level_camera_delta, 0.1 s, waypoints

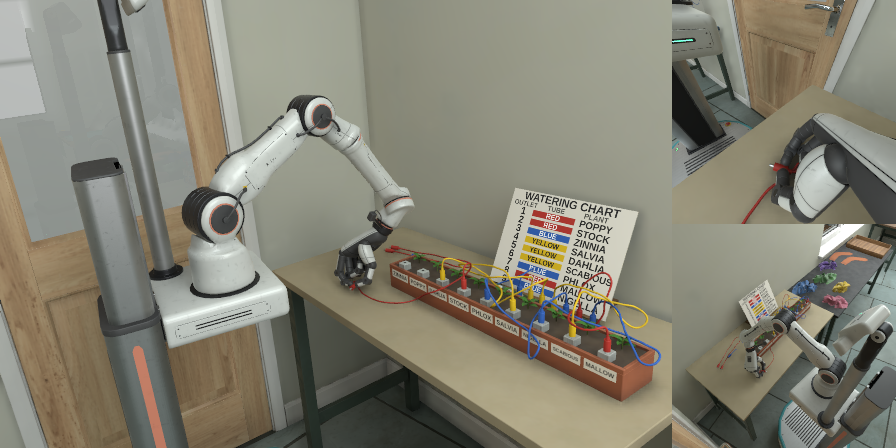R -16 752 1559, -12 89 -45, -81 17 56, 0, tips 25 53 154, 27 80 156, 9 63 90, -14 59 80, -31 59 72. Base. Camera 1558, -3 33 94, 100 10 0

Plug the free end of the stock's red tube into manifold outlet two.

R497476505500499500501t500509495i500491495m500501500r499502498l501500500 B500500500
